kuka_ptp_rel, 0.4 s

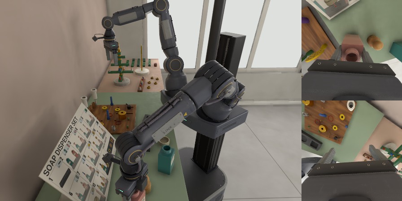R joints 24 4 0 92 -19 76 -21, 367 -435 306, 0 0 -100, 0 -100 0, 110. L joints 11 56 4 60 -26 64 -60, 616 303 86, 0 0 -100, -89 -46 0, 56. Torso joints 520. Base. Camera 768 644 672, -47 -73 -50, -84 54 0

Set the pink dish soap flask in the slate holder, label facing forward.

R: PTP_REL {A1 0.02, A2 -0.07, A3 -0.01, A4 0.06, A5 0.02, A6 -0.02, A7 -0.04}
L: PTP_REL {A1 -2.67, A2 -6.51, A3 0.49, A4 1.34, A5 0.93, A6 5.51, A7 1.24}
L: GRIP(50.0)
